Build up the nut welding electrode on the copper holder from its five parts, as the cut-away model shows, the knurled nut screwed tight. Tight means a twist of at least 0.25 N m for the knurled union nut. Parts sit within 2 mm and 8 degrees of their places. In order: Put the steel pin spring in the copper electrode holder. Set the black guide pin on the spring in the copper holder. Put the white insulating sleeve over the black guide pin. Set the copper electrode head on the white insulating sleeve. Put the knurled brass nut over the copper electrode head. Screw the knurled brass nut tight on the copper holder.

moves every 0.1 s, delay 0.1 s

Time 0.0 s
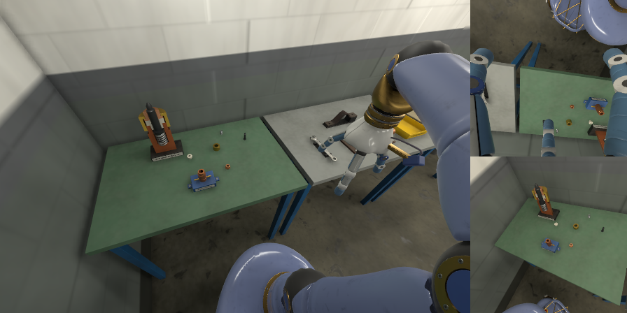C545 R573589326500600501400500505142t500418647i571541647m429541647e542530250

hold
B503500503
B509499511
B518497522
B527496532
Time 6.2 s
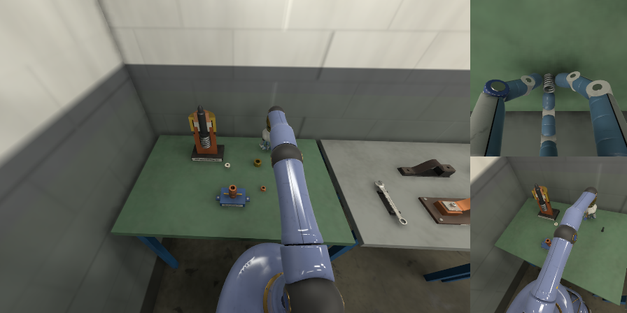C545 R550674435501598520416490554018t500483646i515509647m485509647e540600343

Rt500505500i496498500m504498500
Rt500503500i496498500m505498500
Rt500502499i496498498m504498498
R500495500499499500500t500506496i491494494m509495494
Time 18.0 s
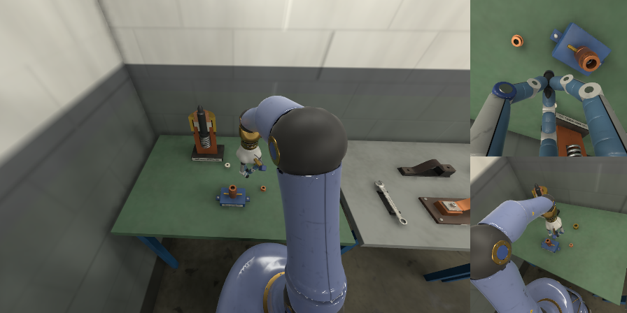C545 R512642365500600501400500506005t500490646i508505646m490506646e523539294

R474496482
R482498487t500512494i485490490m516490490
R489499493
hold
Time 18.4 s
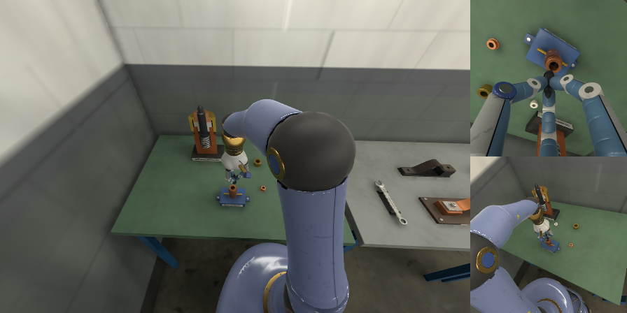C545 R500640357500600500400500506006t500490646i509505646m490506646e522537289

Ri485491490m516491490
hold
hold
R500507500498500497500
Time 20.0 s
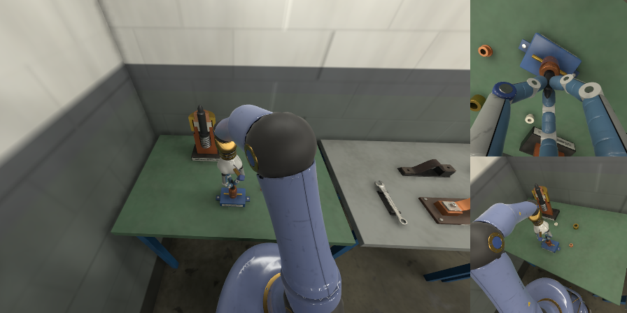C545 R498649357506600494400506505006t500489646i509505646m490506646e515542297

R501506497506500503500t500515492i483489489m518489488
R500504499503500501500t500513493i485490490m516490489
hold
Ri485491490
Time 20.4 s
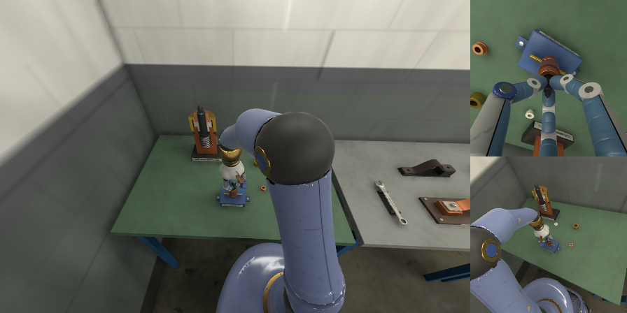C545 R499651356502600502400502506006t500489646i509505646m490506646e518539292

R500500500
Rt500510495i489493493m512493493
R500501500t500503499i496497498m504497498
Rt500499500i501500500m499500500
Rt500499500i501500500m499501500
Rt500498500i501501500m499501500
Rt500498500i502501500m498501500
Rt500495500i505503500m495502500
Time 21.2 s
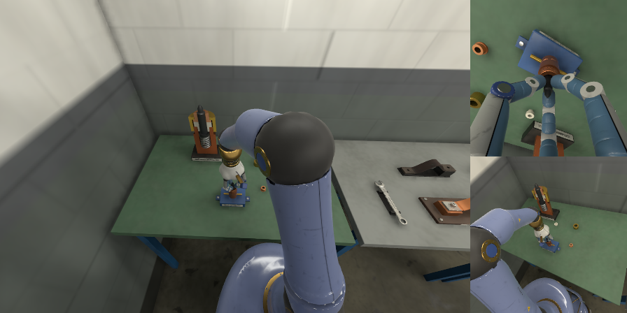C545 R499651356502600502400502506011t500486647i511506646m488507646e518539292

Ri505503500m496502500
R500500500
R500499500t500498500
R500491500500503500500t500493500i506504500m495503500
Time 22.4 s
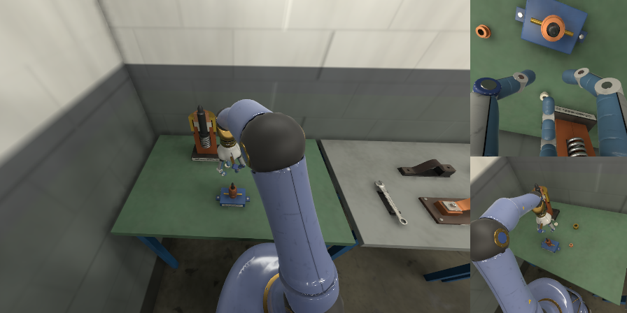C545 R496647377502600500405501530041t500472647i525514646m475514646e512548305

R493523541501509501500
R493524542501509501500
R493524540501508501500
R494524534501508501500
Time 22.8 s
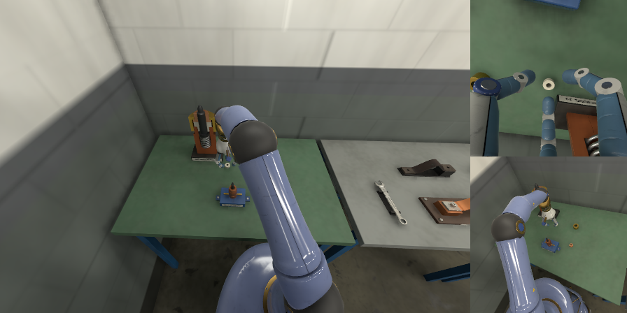C545 R493656392501600500409501541041t500472647i525514646m475514646e509560317

R496524527501509501500
R497520519501509501500
R498515511501508501500
R500508504
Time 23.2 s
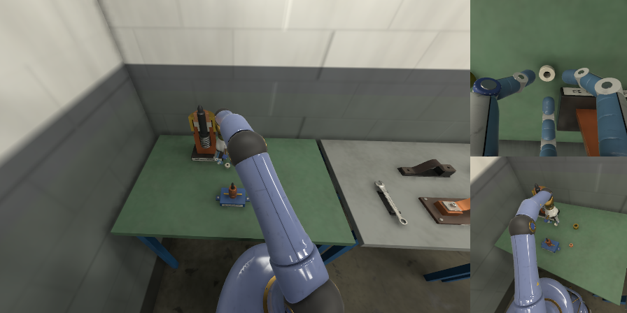C545 R491666402500600499415501552041t500472647i525514646m475514646e507574327

R500503501
R500500500500501500500
R500500500
hold
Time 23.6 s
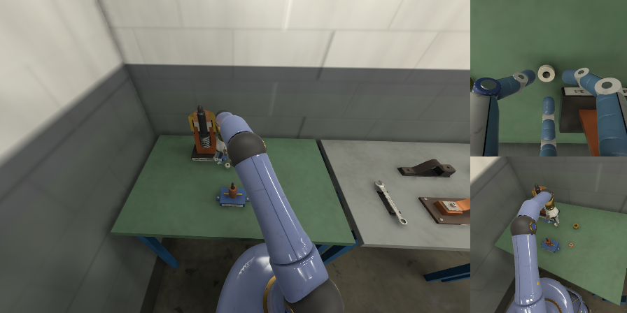C545 R492667403500600500416500555041t500472647i525514646m475514646e507576328

R500501500
R501505499
R503509498
R503514498
R502516498t500504500i498499500m502499500e496505501
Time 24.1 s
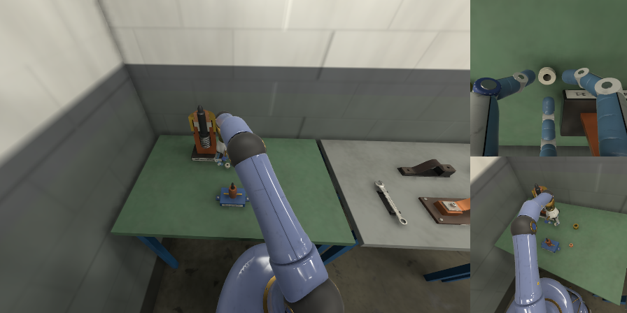C545 R492669403500600500416500555041t500472647i525514646m475514646e507576328

R501512499t500506500i496498500m504498500
R500507500t500506500
Rt500506500i496498500m504498500
R500500500t500506500i496498500m504498500
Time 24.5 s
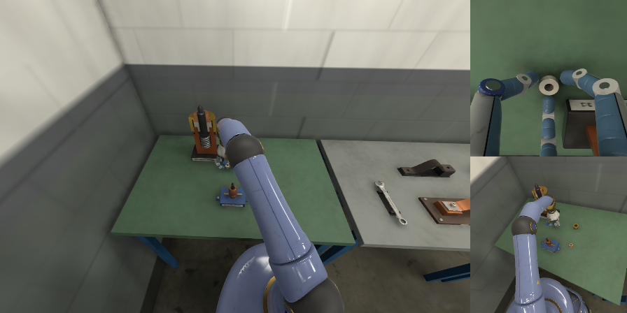C545 R493675402500600500416500555033t500477647i522513646m478513646e506579329

Rt500506500i496498500m504498500
Rt500506500i496498500m504498500
R500498500500499500500t500501500i496497500m502499500
R500491499500496500500t500506497i493496497m507495497
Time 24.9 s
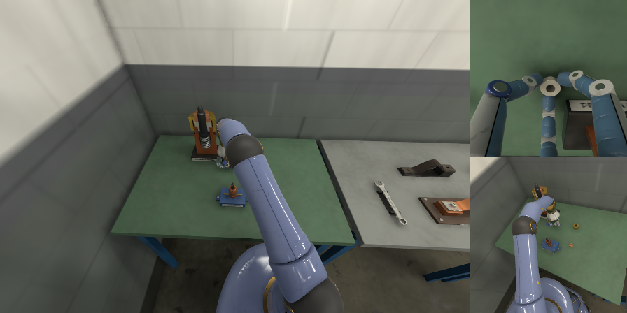C545 R492675402500600500416500555024t500483647i519511647m482511647e506579329

R501482496500492500500t500512494i486491492m515491492
R503473488500490500500t500517490i480488487m521488487
R504467478500490500500t500516491i481489488
R505465467500490500500t500515492i481490489
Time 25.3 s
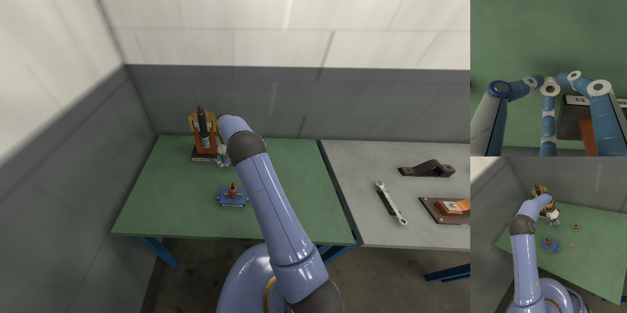C545 R493668400500600500411500546021t500485646i517509646m482510646e507573326

R506465459499490500500
R507466455499490500500i481494490m520488488
R507467455499490500500i480495490
R507467455499490499500
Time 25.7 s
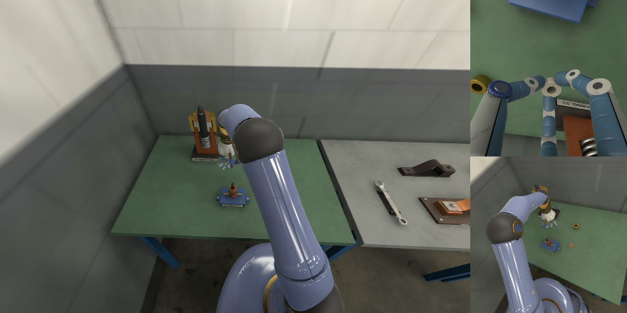C545 R495653384499600501405499532019t500487645i517507645m482511646e511553311

R507469456499490499500i480496490m520487488
R507478459499490499500
R506487463498491500500
R504495472498490500500t500512494i483495492m522487487
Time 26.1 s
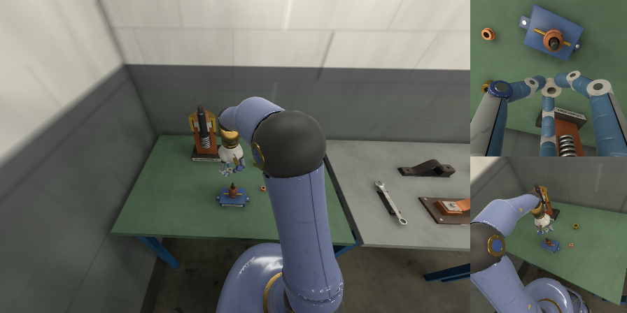C545 R498640365500600502402499518018t500487645i515508644m481510646e518540294

R503501482499491499500i485496493
R501502491499495499500
hold
hold
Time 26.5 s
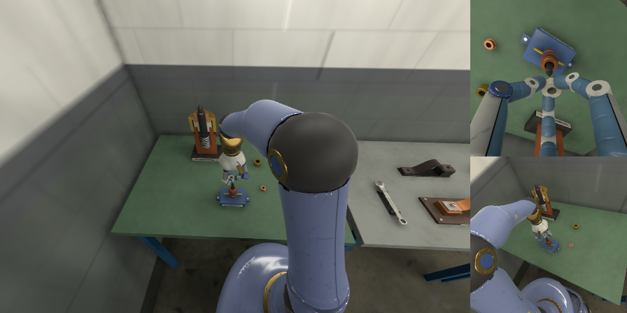C545 R499640356500600500400500506017t500487645i513508644m481511646e522537288

hold
R503506499503500502500
R505513499506500504500t499511494i485497493
R504514499504500504500
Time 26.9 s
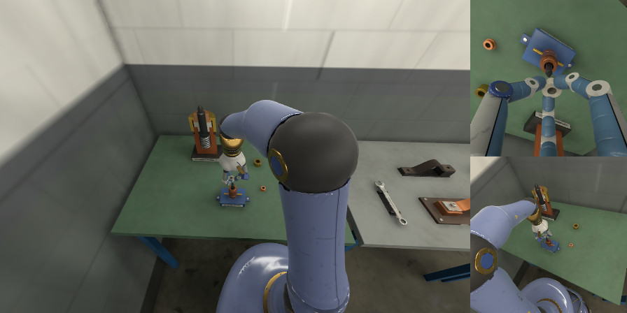C545 R499641356499600502400499506017t500487645i513508644m481511646e522536288

R501512500
R500512500e494503503
R500513500
R500514499498500498500
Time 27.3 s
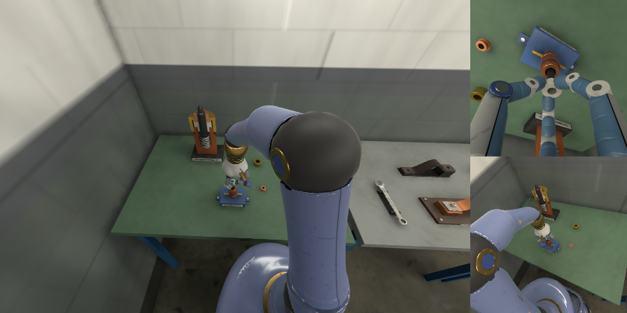C545 R500646356496600505400495506017t500488645i513508644m481511646e522537288

R501513500496500497500t499508496i488499496m520488489
R500510500495500497500t499506498i491501498m517490491
R500506500496500498500t499505497i491501497
R499503501t499506497m519489488
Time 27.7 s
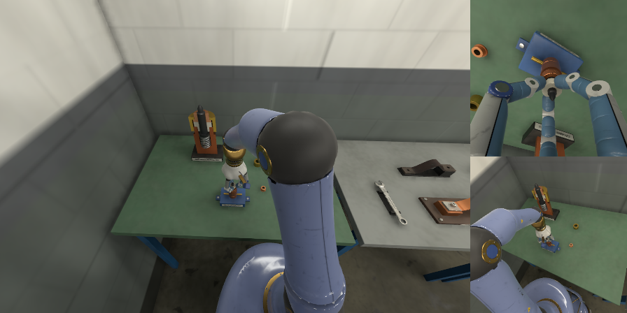C545 R500652355499600500400499506018t500487645i514509645m481510646e519539293

R499502502499500500500t499507496i490499495m521488487
R499502503t499506497i490500496m521489488
R499501502t499506498i488497495m520492490
R499501500503500501500t499506498i487494494m518495491
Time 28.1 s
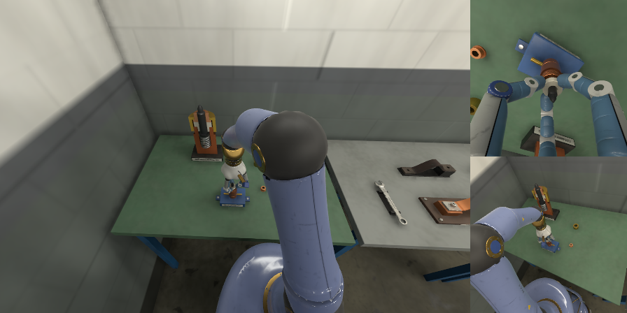C545 R500653356500600498400500506019t500487645i517512646m483506644e517541295

R500501498505500503500t499507497i485493493m518495491
R501502498505500503500t499510495i482492491m519495490
R501503498504500502500t499507497i485494493m517497492
R501502498503500501500t499507497
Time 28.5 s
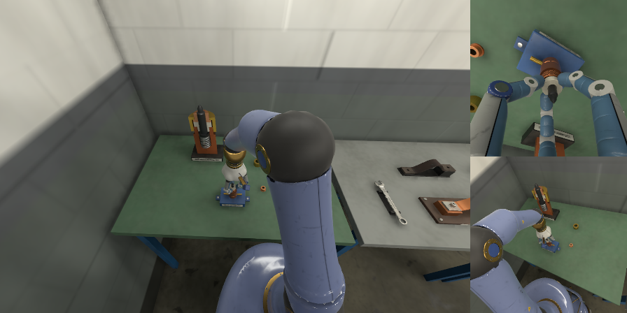C545 R500654356497600503400497506019t500486646i518512647m484506644e519539293

Rt499507497i483493492m517498493
Rt499509495i481491490m521497490
Rt499511495i479490489m523496489
Rt499509496i483492492m518496492
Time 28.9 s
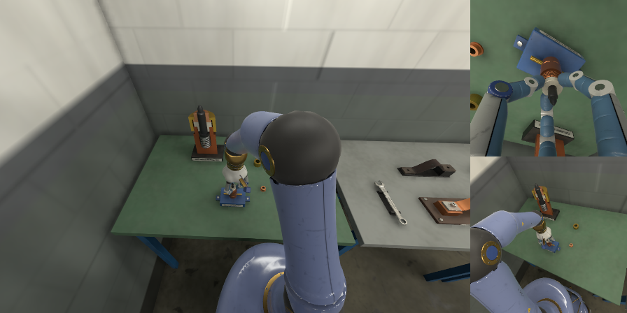C545 R500654356496600506400496506020t500486646i518512647m483507645e520538292

Rt500503499i494497498m506498498
R500502499t500499500i501500500m499500500
Rt500498500i501501500m499500500
Rt500497500i502501500m499501500
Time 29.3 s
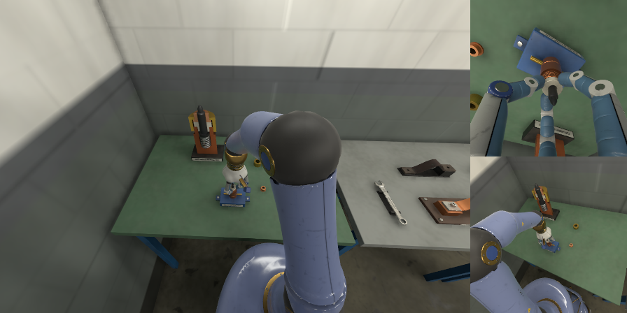C545 R500654356496600506400496506022t500485646i519512647m481507645e519539292

Rt500497500i502501500m499501499
Rt500492500i505502500m496504500
R500500500t500491501i504501500m494506501
Ri501500500m495506502
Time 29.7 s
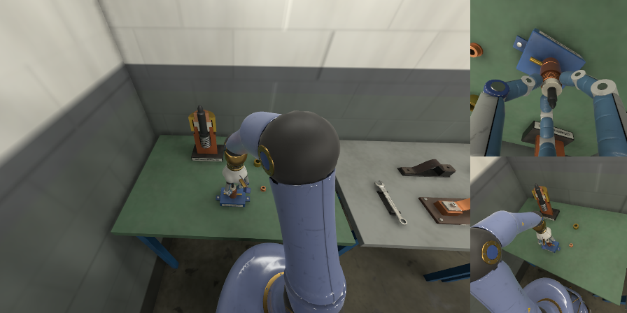C545 R500655356496600506400496506029t500481646i521514647m479509645e519539292

Ri500499500m498503501
R500498500t500499500i499499500m502500501
R500490500m503499500
R501481501499500500500
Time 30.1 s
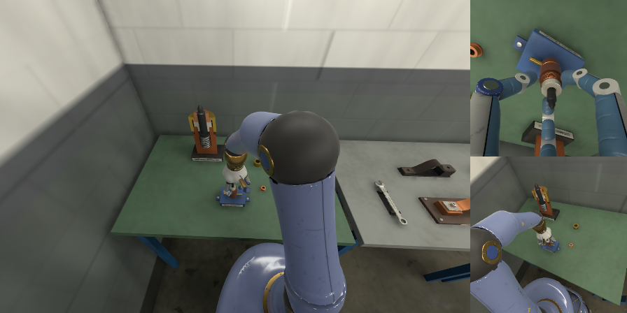C545 R500654356496600506400496506038t500474647i523513647m475514647e519539292

R506471502499500499500
R512468505499500499500
R525484510498500499500
R537504515
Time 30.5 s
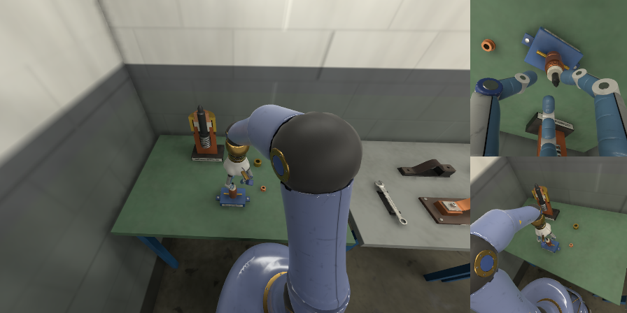C545 R503643357497600505400497506036t500474647i523513647m477513647e523536287

R540519517499500499500
R539525515499500499500
R536529514499500499500
R533532513499500499500
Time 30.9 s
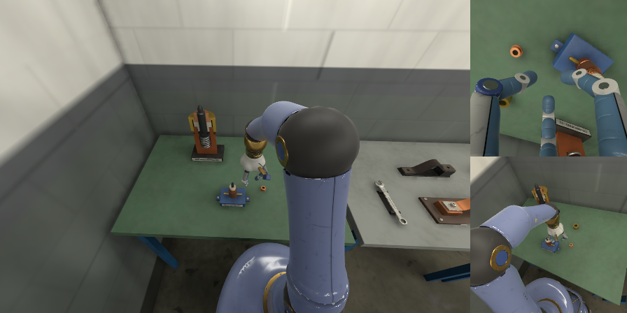C545 R519649363498600502400498506036t500474647i523513647m477513647e526539295

R526532510499500499500
R520529507
R513523505500500499500e498512517
R507516503500500499500
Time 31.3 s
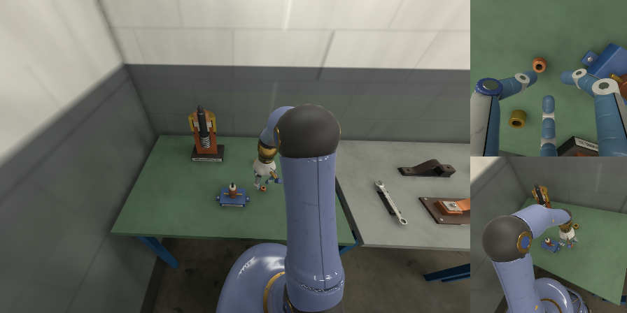C545 R531663367499600500400499506036t500474647i523513647m477513647e528545306

R503508501500500499500
R501502500
R500500500
hold
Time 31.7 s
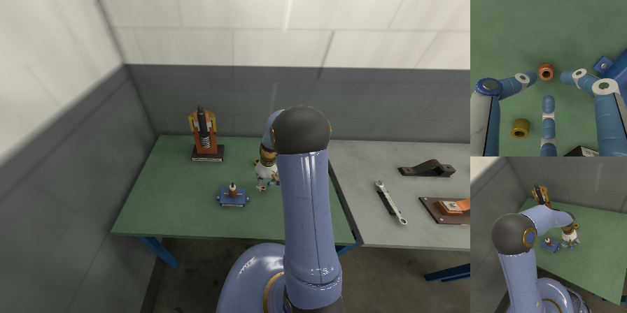C545 R534668368500600500400500506036t500474647i523513647m477513647e527547310

hold
hold
R502505499
R503510499
R504514500
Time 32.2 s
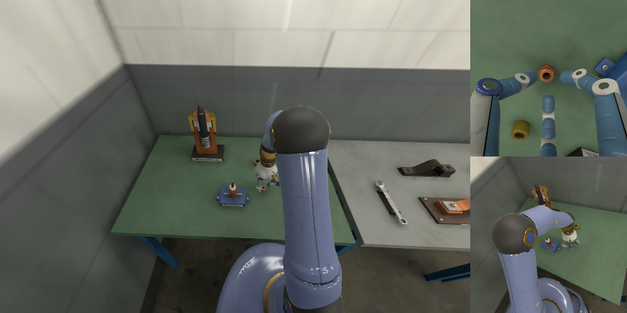C545 R534669367500600500400500506036t500474647i523513647m477513647e527548310

R503515500t500503500i497498500m503499500
R501511499t500505500i495497500m504497500
R500506499t500505500m504497500
Rt500505500i495497500m504497500
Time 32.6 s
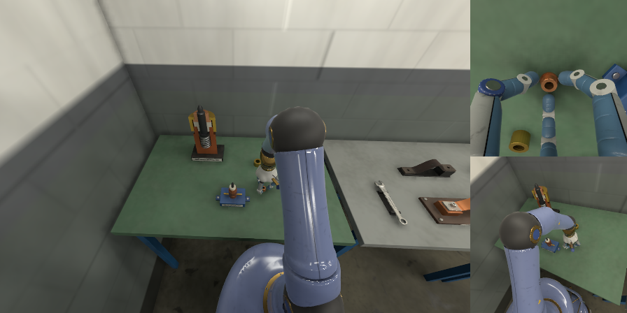C545 R535675367500600500400500506029t500478647i520511647m480511647e527550313

Rt500505500i495497500m505498500
Rt500505500i495497500m505498500
Rt500505500i495497500m505498500
R500498500t500501499i497499498m502499499
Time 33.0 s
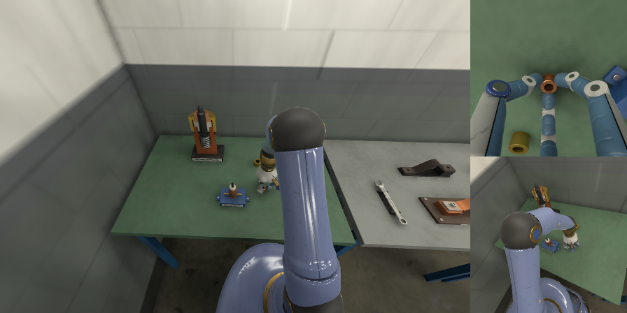C545 R535675367500600500400500506019t500483647i515509648m484509647e527550314

R500492500t500507496i490494494m509495495
R498484499t500513493i483490489m516490490
R493474497t500516492i479488487m520488487
R486468495i480489488
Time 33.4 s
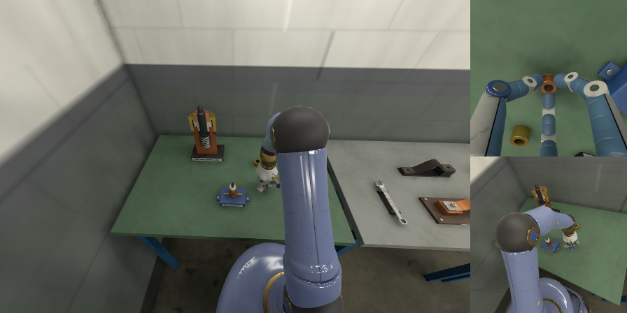C545 R534670367500600500400500506016t500484646i514508646m486508646e527549312

R477465492
R470465490
R467466489
R466466489
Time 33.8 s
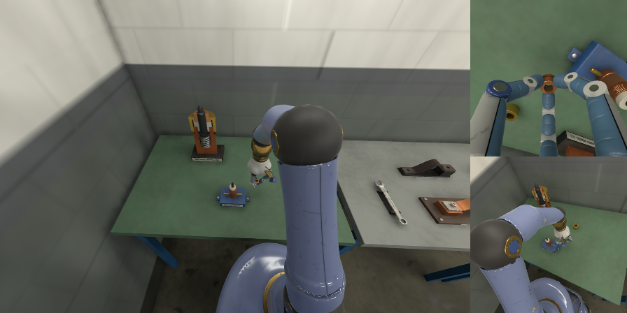C545 R523655364500600501400500506016t500484646i513508646m486508646e525542301

R466466489
R466468488
R468478489
R470489490
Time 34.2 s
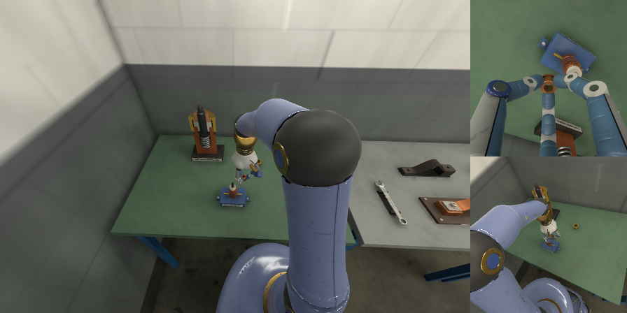C545 R508640359500600501400500505016t500484646i513508646m486508646e524537290

R477498492
R485502495
R493502498500500500500
R498500500
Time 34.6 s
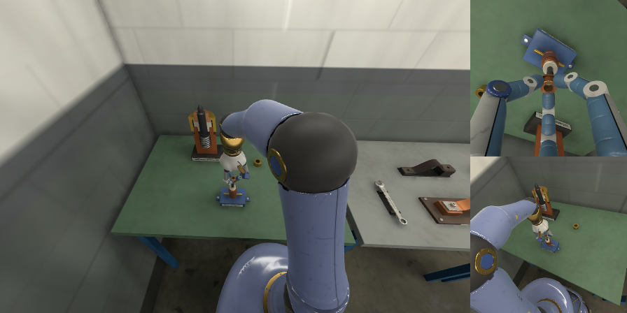C545 R499640356500600500400500506016t500484646i513508646m486508646e522537288

hold
hold
R500506500e495501501
R500512500
R499513500
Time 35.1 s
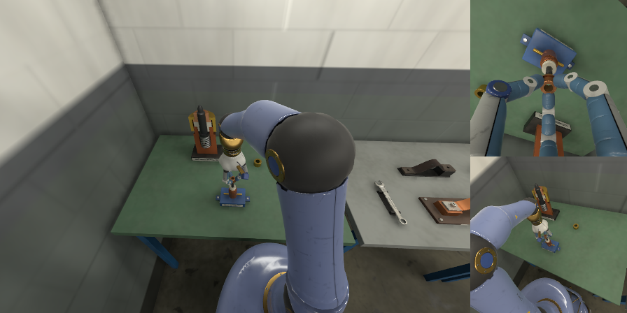C545 R499641356500600500400500506016t500484646i513508646m486508646e520537289

R500511500
R500510499
R500510500
R500509500
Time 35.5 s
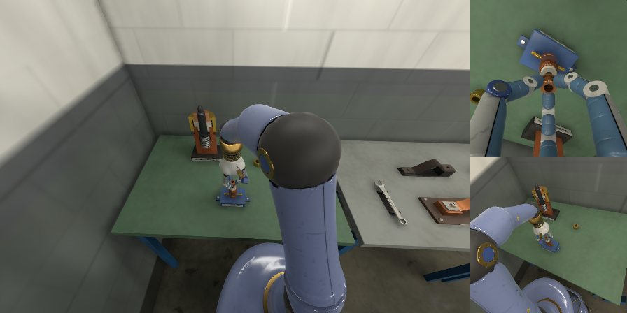C545 R499646356500600500400500506016t500484646i513508646m486508646e519538291

R501508500
R501506500
R500504500
hold
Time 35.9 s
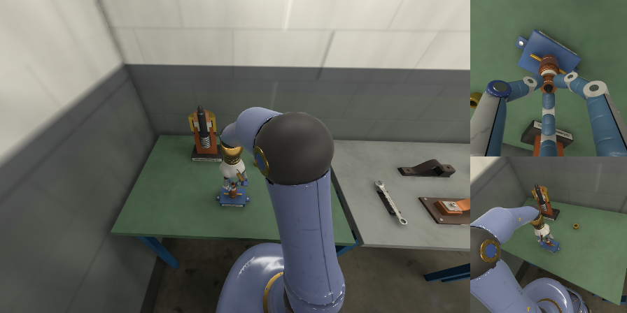C545 R499650356500600500400500506016t500484646i513508646m486508646e518539292

hold
R500500499
hold
hold
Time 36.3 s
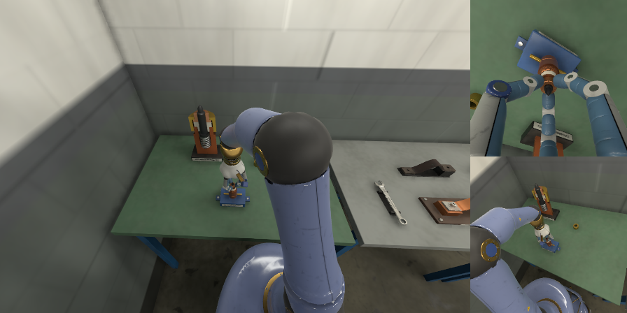C545 R499651356500600500400500506016t500484646i513508646m486508646e518539293

Rt500512494i485492492m514491492
R500501500t500504498i495497498m505497498
Rt500499500i501500500m499500500
Rt500499500i501501500m499501500
Rt500498500i501501500m499501500
Rt500498500i502501500m498501500
Rt500495500i505503500m495503500
Rt500495500
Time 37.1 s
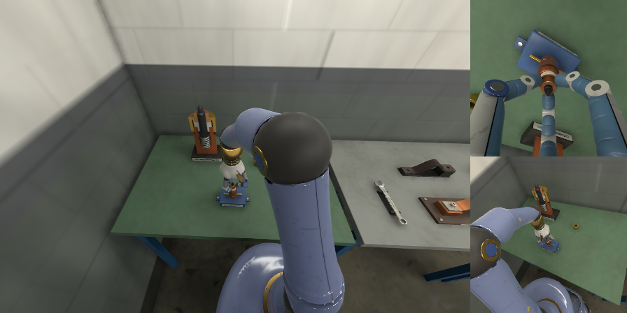C545 R499651356500600500400500506022t500481646i516509647m483510646e518539293

Rm497502500
R500498500t500498500i502502500m498501500
R500489500t500493500i506504500m494503500
R502479502t500489500i510506500m490506500
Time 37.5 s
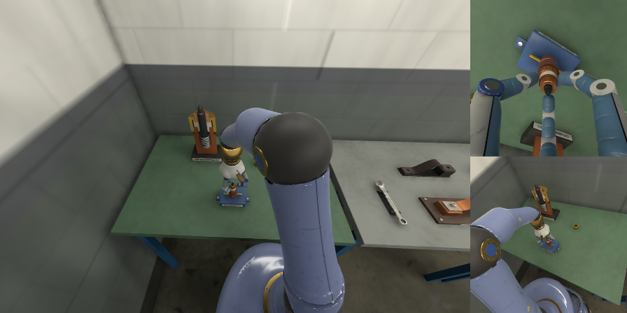C545 R499650356500600500400500506032t500476646i520512647m479512646e518539293

R508474511t500490500
R514475524
R521489535m498501500
R525504543
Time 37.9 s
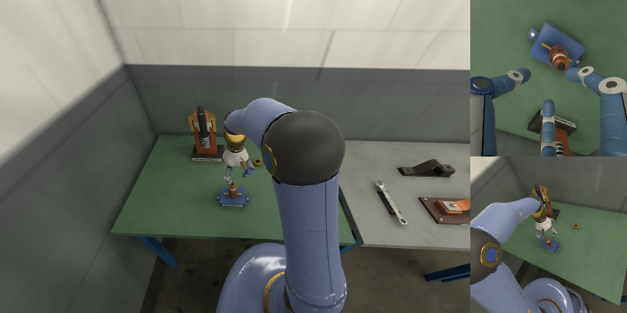C545 R503640363500600500400500505053t500465646i530517647m470517646e520538292

R527513546
R528516545
R528516545
R527517545e503529537
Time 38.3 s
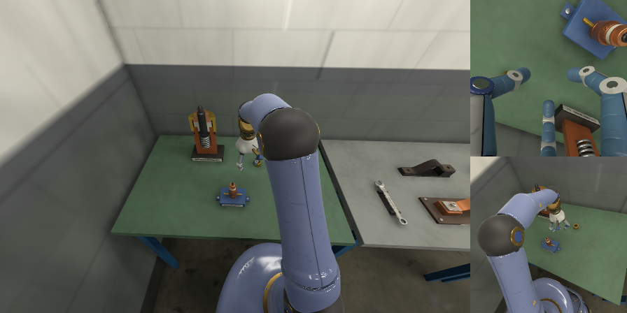C545 R515645382500600499400500505054t500465646i530518647m470517646e521546307

R526521544e504532536
R524526541
R520529533
R515530524
